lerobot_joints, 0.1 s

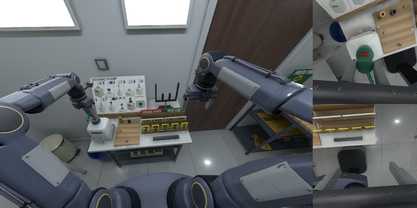R joints 3 2 17 93 -20 90 15, 377 -237 1180, 0 0 -100, 0 -100 0, 110. L joints 7 25 -2 78 -20 75 -31, 505 344 1065, 0 0 -100, -46 -89 0, 36. Torso joints 536. Base. Camera 53 -9 1552, 70 -8 -71, -11 -99 0
{"right_j1.pos": 2.9, "right_j2.pos": 2.4, "right_j3.pos": 17.0, "right_j4.pos": 92.9, "right_j5.pos": -20.1, "right_j6.pos": 89.9, "right_j7.pos": 15.1, "right_grip.pos": 100, "left_j1.pos": 7.0, "left_j2.pos": 25.0, "left_j3.pos": -1.9, "left_j4.pos": 77.6, "left_j5.pos": -19.8, "left_j6.pos": 75.0, "left_j7.pos": -31.1, "left_grip.pos": 33, "t1.pos": 536.1, "forward.pos": 0.0, "left.pos": 0.0, "turn_left.pos": 0.0}

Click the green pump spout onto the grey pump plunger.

{"right_j1.pos": 2.9, "right_j2.pos": 2.4, "right_j3.pos": 17.0, "right_j4.pos": 92.9, "right_j5.pos": -20.1, "right_j6.pos": 89.9, "right_j7.pos": 15.1, "right_grip.pos": 100, "left_j1.pos": 7.0, "left_j2.pos": 25.1, "left_j3.pos": -2.0, "left_j4.pos": 77.9, "left_j5.pos": -19.9, "left_j6.pos": 74.5, "left_j7.pos": -31.0, "left_grip.pos": 24, "t1.pos": 536.0, "forward.pos": 0.0, "left.pos": 0.0, "turn_left.pos": 0.0}
